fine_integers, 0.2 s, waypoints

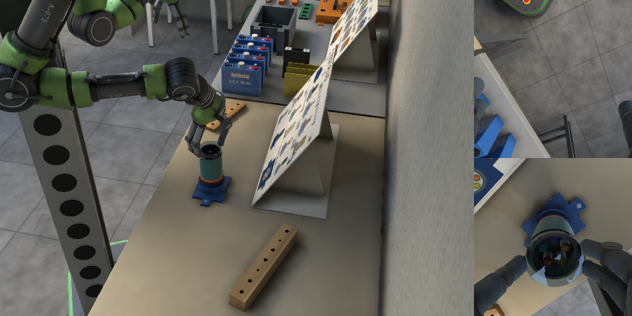R 256 -201 995, 0 0 -100, -91 -41 0, 50, tips 0 -33 145, 12 34 146, -12 34 146. L 272 420 1042, 0 0 -100, -51 86 0, 126, tips 0 75 145, 12 -74 147, -12 -74 147. Base. Camera 35 -1206 1802, 22 74 -64, 96 -28 0
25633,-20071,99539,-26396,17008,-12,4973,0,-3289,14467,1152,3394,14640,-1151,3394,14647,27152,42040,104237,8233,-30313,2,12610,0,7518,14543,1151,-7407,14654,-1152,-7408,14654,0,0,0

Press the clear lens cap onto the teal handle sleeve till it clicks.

25567,-20108,98006,-26390,17008,-32,3599,0,-765,13705,1151,1195,14140,-1152,1204,14150,27149,42028,104242,8229,-30300,-48,12610,0,7519,14542,1151,-7410,14652,-1152,-7410,14652,-11,28,-7
